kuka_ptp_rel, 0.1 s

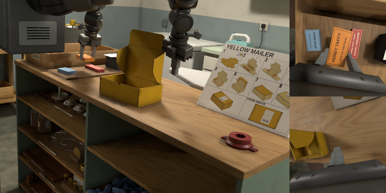R joints 107 45 -114 112 -56 1 -33, 541 -252 173, 22 25 -94, 18 -96 -22, 0. L joints 103 41 -125 94 -75 -1 51, 528 426 98, 0 26 -97, 100 -1 -1, 55. Torso joints 802. Base. Camera -338 -1216 454, 59 76 -29, 80 -59 8

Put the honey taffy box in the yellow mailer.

R: PTP_REL {A1 -0.21, A2 0.17, A3 -0.07, A4 0.15, A5 0.18, A6 -0.28, A7 -0.11}
L: PTP_REL {A1 2.18, A2 -0.38, A3 -0.02, A4 4.06, A5 -0.98, A6 0.32, A7 1.82}
L: GRIP(52.5)
SET_torso({t1 2.2})
